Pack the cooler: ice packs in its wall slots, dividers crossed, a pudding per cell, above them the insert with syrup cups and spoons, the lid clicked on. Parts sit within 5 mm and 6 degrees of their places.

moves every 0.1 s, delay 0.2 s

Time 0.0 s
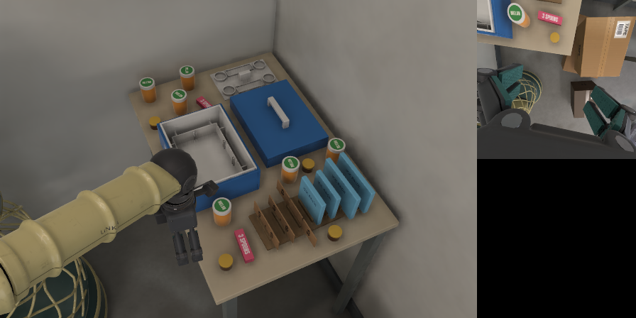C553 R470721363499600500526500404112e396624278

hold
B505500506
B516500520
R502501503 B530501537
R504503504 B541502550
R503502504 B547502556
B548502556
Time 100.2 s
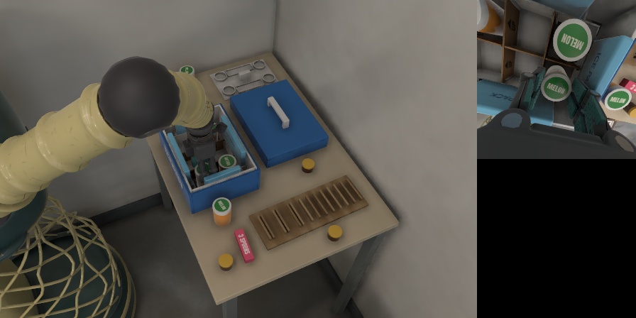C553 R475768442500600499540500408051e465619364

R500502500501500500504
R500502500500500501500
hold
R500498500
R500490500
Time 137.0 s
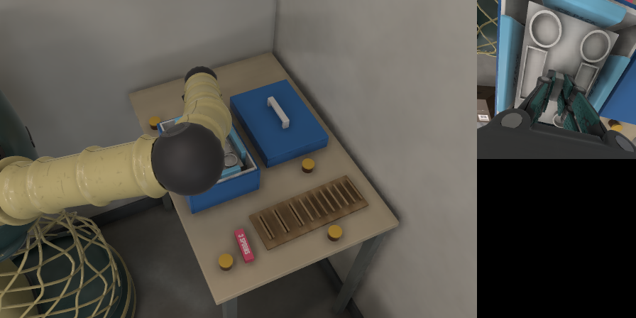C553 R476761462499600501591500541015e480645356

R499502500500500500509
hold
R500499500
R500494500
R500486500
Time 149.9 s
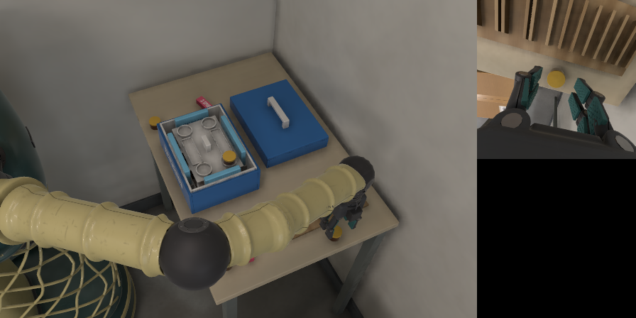C553 R568776399500600500591500541061e482673328

R499515500
R499512500
R500507501
hold
hold
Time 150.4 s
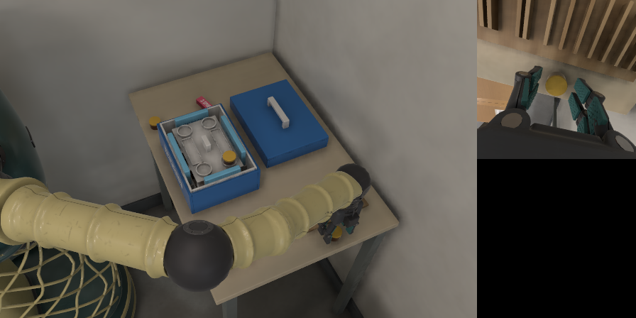C553 R568784399500600500591500541061e483676330

R499499500500500500460
R499499500500500500460
R499499500500500500460
R499499500500500500463
hold
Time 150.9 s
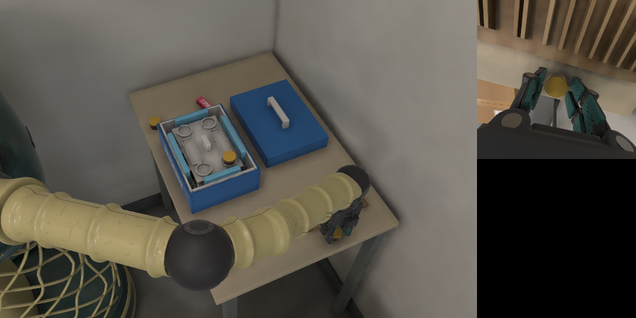C553 R568784399500600500591500541036e483676330

hold
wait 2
R500490501
R498480501
R491475504
R483476508e493489490
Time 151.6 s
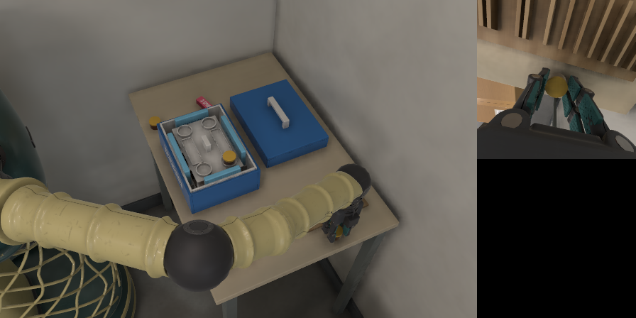C553 R567780399500600500591500541036e482674329

R472479512e491489486
R462483516e491487487
R456483519e491486488
R454483520e491487489
R453483521e491487490
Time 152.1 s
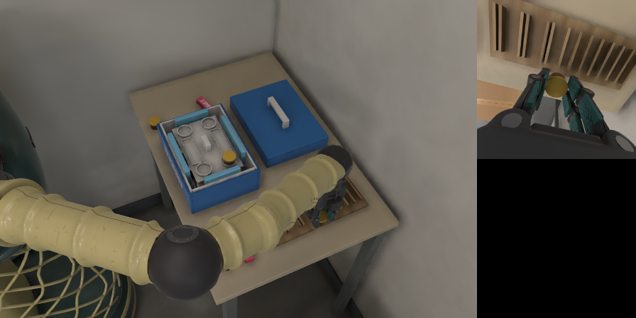C553 R551769407501600500591499541036e478667322

R453483521e492488492
R453482520e493488495
R453483520e494488497
R453483521e495487499
R453483521e495487500
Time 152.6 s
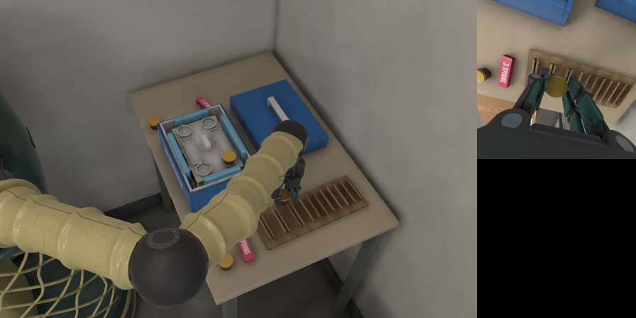C553 R525760418501600500591499541036e473660318

R453483521e496487503
R453483521e497486505
R453482521e497485507
R453483521e498486509
R453483520
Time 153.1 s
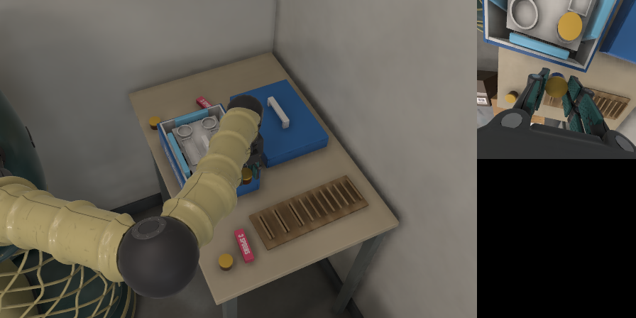C553 R499750429501600500591499541036e471652320

R455485520
R459493518
R466503515
R480512510e506501512
R492516504
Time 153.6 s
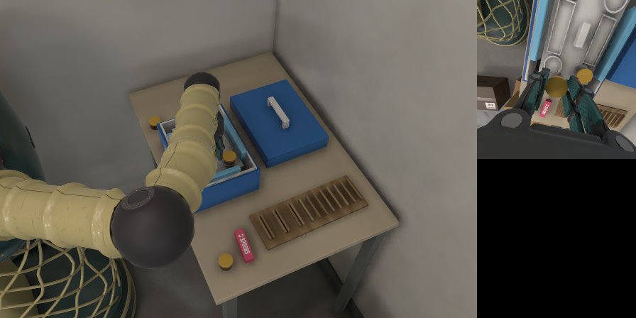C553 R475746439501600499591500541036e470643327

R498511501
R499504501
hold
hold
hold
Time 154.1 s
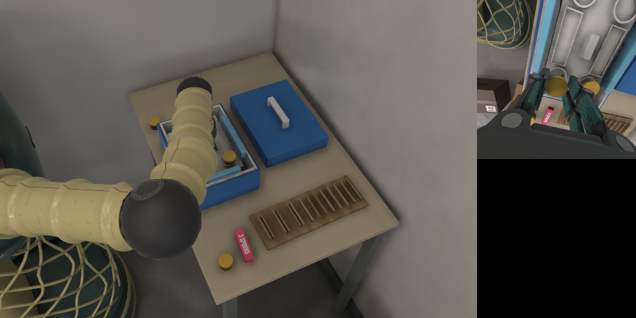C553 R474750440500600500591500541036e472645329

hold
R500499500
R501500500
hold
R500500500
hold
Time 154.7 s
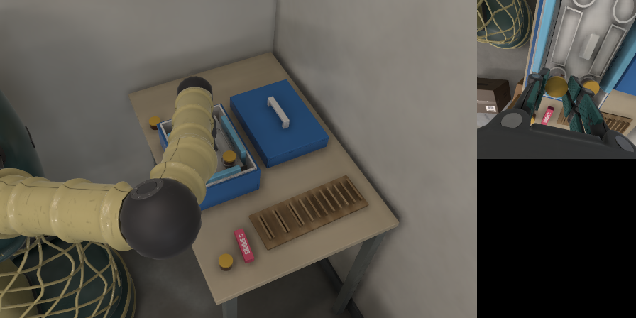C553 R475750440500600500591500541036e472645329

hold
R499506500
R500513501500500501500
R500514501
R500512500501501500500
R499512500
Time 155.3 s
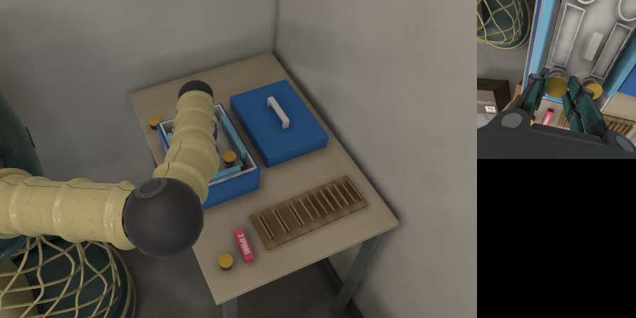C553 R475755440499600499591501541036e473646331

R499512500e504507503
R500511501e504507503
R500508500
hold
R499503500
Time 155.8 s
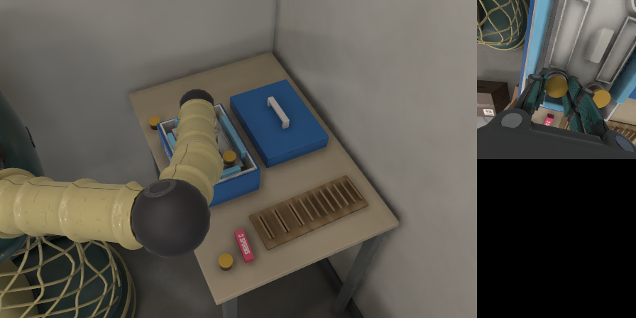C553 R475760440500600500591500540036e475649332

hold
hold
R500503500500500500510
R500503500500500501507
hold
